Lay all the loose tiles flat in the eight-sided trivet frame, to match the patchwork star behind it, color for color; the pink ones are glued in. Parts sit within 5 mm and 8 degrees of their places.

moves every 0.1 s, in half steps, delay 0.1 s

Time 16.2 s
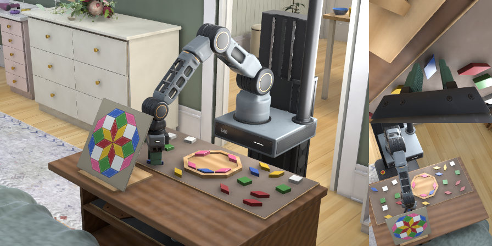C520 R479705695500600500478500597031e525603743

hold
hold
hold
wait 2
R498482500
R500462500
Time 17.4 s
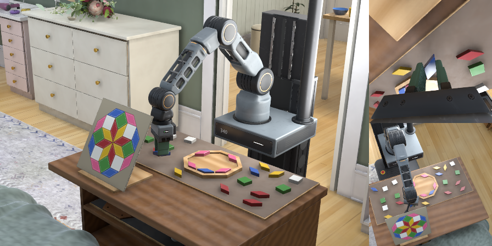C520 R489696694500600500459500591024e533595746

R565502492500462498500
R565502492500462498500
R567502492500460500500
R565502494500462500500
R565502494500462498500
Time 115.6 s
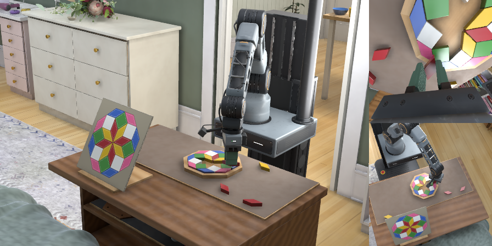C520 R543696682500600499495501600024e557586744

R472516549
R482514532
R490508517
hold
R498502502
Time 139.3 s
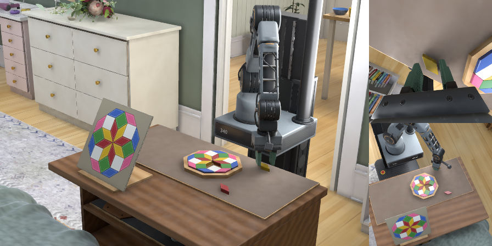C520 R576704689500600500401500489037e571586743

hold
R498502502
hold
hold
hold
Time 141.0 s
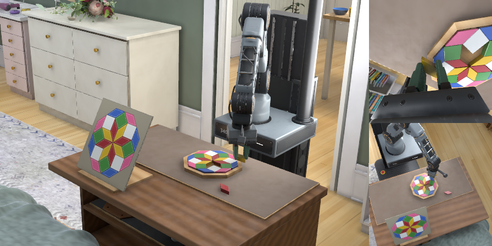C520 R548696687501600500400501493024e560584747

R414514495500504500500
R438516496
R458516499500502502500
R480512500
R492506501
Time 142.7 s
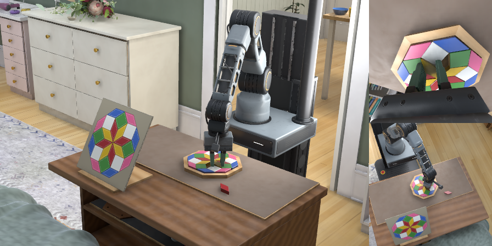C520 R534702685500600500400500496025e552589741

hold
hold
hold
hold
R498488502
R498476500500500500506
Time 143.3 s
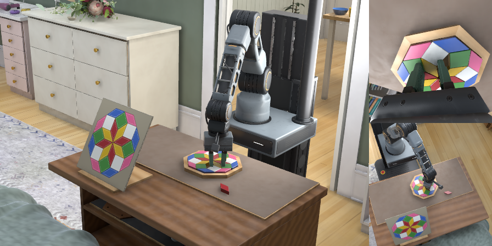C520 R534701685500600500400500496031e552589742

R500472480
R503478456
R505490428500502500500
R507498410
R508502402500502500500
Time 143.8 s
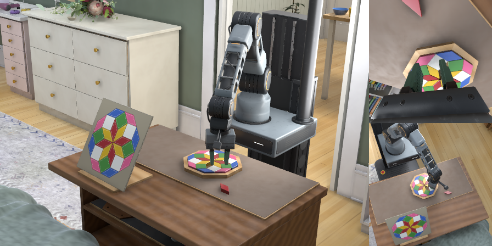C520 R535696671500600500400500497037e553593736

R508504404498504500500
R509514414
R507522426
R504526448
R500524468500502500500
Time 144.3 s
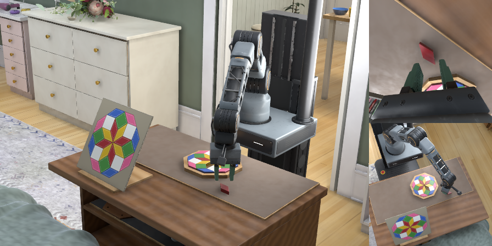C520 R538700649500600500400500499037e553606723

R500514486
hold
hold
R498502502
hold
R498504502
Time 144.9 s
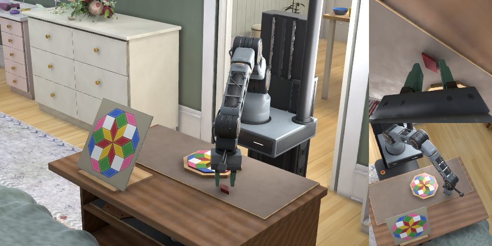C520 R538701647500600500400500500037e553608721

R498516502
R498526502498500498481
R500522502
R500510502500500500500
hold
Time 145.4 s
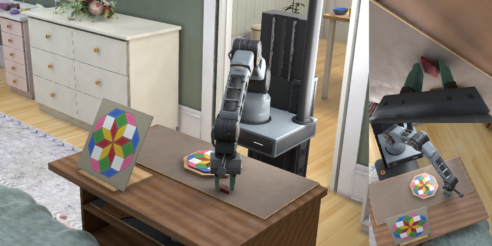C520 R538705647501600500400501500037e553610720

hold
hold
hold
hold
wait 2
R498480504
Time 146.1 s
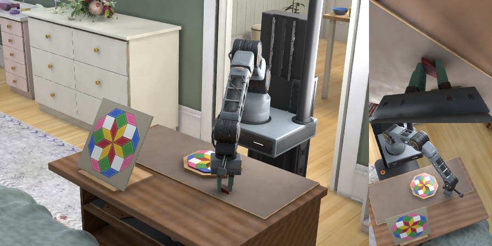C520 R538705647500600500400500500024e553610720

R497460506
R494456517500508500500
R490468533500516500500
R486482549500526500500
R483494560500532498500
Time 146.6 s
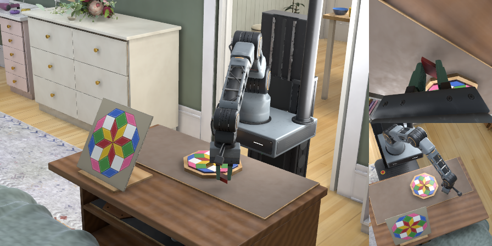C520 R537696653500600499401500511024e553602726

R480502566500536498500
R480502566500536500500
R480502566500536500500
R480502566500536498500
R480504566502536498500
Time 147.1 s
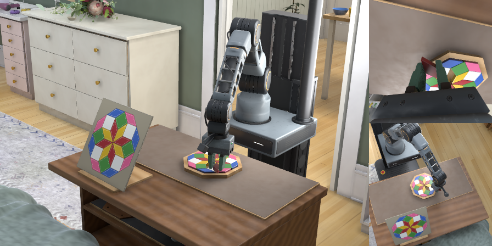C520 R532696670500600499410501544024e551593736

R482508564502534500500
R483512558500532500500
R483512552500528500500
R487512539500520500500
R493512525500512500500
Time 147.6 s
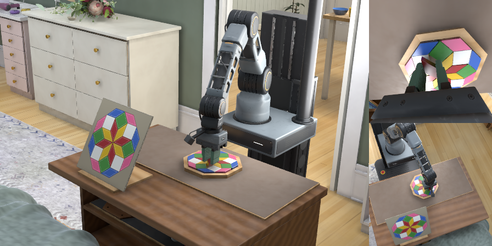C520 R528698684500600499425500566024e550589742

hold
hold
R498502502
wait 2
R498504502
R498506502500502498500
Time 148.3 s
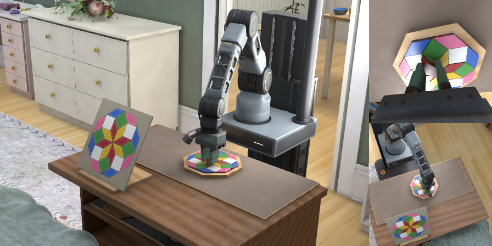C520 R527699686500600500426500568024e550589743

R498512502
R498514502500500500500
R498514502
R498510502
hold
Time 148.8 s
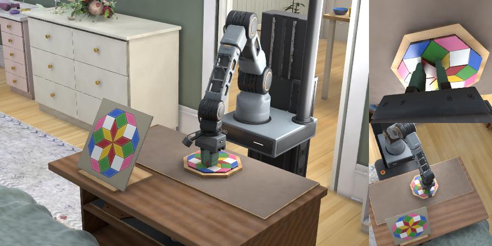C520 R527702686500600500427500568024e549590741

hold
R498502502
hold
R498502502500500500514
R498502502500500500507
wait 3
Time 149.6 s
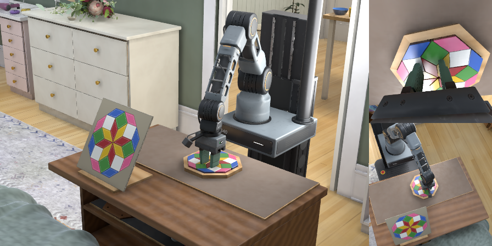C520 R527702686500600500427500568038e549590741

hold
hold
hold
R498486502
R500468502500500498539
R503442508
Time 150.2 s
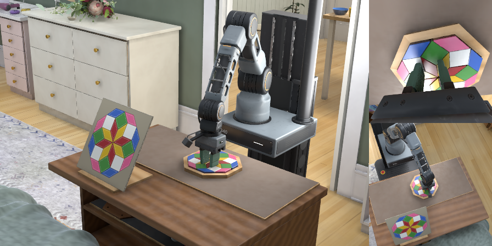C520 R527700686500600500427500568031e550589743

R506422515500500500500
R508410519
R509416521
R520450535
R530484550
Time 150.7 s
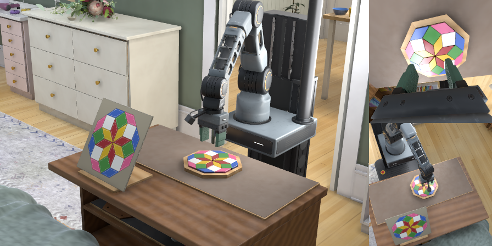C520 R530679690500600499427500568068e557580757

R532500554502498500500
R526502548
R518504534500498498500
R509504521
R503502512
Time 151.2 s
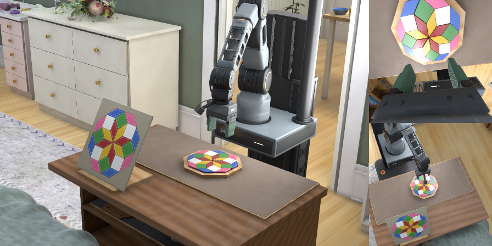C520 R537678701500600500426500567070e562577766

hold
R498502502
hold
hold
hold
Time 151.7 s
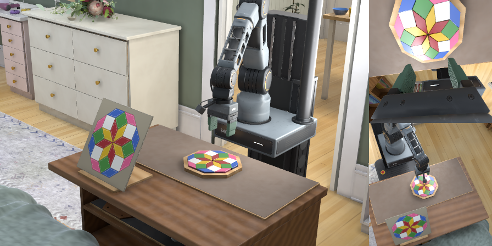C520 R538678702500600500426500567070e562577766

hold
hold
hold
hold
hold
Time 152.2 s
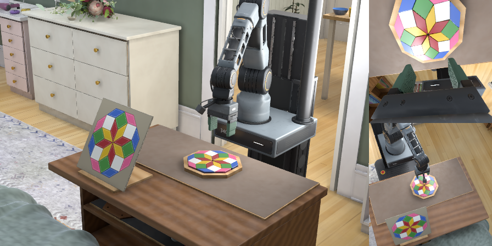C520 R538678702500600500426500567070e562577766

hold
hold
hold
hold
hold
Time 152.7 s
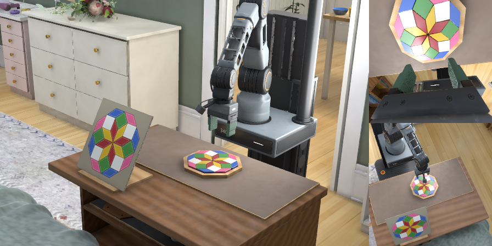C520 R538678702500600500426500567070e562577766

done
